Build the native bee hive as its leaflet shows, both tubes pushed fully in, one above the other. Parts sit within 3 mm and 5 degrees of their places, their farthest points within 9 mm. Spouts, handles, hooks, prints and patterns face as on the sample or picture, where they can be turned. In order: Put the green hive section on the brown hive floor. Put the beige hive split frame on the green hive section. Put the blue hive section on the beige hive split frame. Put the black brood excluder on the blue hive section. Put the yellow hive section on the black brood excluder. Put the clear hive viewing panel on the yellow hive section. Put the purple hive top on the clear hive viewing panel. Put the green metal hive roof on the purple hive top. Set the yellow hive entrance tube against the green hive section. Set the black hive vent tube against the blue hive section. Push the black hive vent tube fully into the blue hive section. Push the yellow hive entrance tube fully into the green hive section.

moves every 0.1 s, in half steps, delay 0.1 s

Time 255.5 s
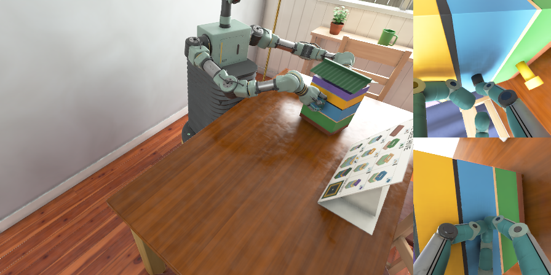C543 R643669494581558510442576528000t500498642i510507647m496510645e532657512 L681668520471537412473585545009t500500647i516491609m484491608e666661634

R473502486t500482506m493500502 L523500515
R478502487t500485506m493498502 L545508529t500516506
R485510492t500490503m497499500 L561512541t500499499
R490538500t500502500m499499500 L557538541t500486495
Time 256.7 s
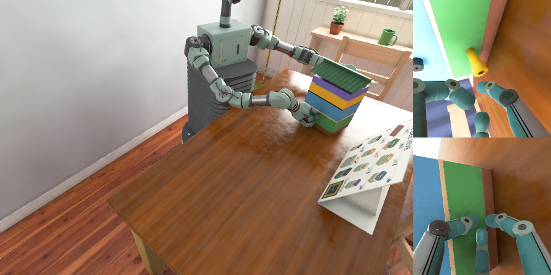C543 R639691492581557511442577528013t500486647i513507646m487507647e527671513 L692691527469537412473585545009t500500647i516491609m484491608e663669632

hold
hold
R501496508500502500500t500505500i497498500m504498500 L487498496
R506498513i496498500 L480500491
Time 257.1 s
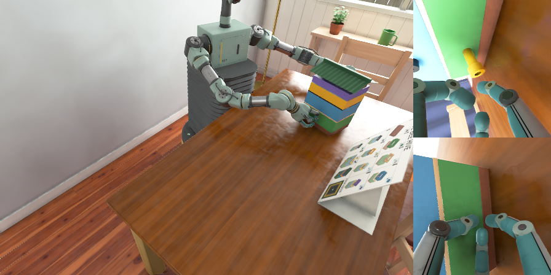C543 R639691492581558511442577528012t500487647i512507647m488507647e527671513 L692691526469537412473585546009t500500647i516491609m484491608e663669632

R509498517500504500500t500505500i496498500m504498500 L471500486
R508498515t500505500i496498500m505497500 L469498485
R508498511t500505500i496497500 L467496483
R508498509t500504500i496497500m505497500 L467494483
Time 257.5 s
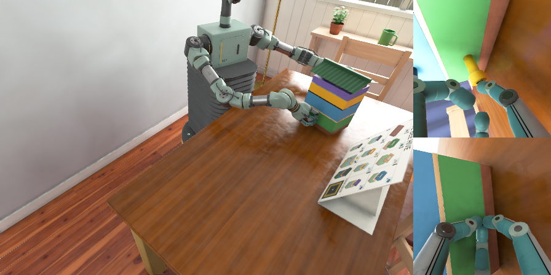C543 R640692494581558509442576529001t500493647i508505647m493505647e528672514 L688692524469537412473585546010t500499646i516491609m484491608e663670632

R508498509t500502499i498499499m502498499 L465492481500502500500
R510498513t500510495i487492492m513491492 L458492476500504500500
R513498516t500518489i477486483m522485483 L453494473t500503502
R517498520502498500500t500522485i472483476m528482476 L451496471t500505503
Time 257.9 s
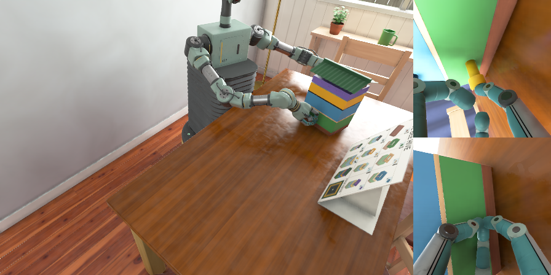C543 R641691494581558508443577529000t500496646i507505647m495506647e528671514 L685691523470538412473585546012t500495644i516491609m484491608e663670633

R522500523t500521486 L449500472t500507504
R527500528 L449502474t500508505
R531502531 L448504476t500508505
R534502533 L452504477t500508505
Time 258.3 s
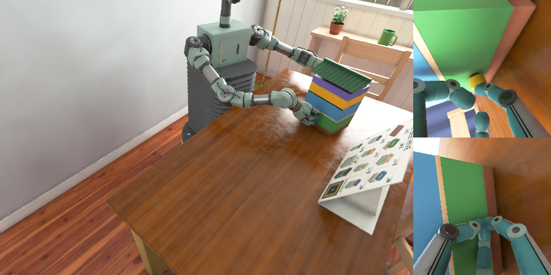C543 R642691494581558508443576530000t500498644i506506647m496507647e530671515 L680692520470538412474585546012t500495644i516491609m484491608e662671633

L456504481t500510506
Lt500512507
hold
Rt500517489 Lt500514508
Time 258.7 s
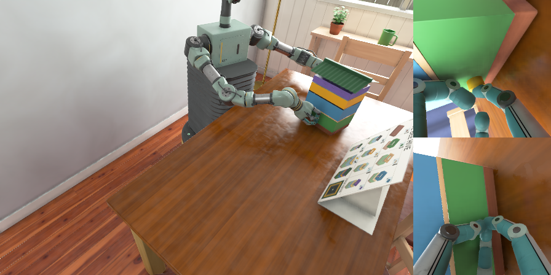C543 R643691494581558507442576530000t500500643i507506647m497509646e531670515 L680692521472538412473585546014t500492642i516491609m484491608e662672634

Lt500515509
Lt500516509
R521504529t500513491i475484480m522483481 L466496479t500518510
R514504524t500498498i491493491m507492492 L477490485t500519510
R508506515t500482502i510504498m487504499 L489486492t500520511
R499504504t500477503i517508500m480508501 L498484498t500521511
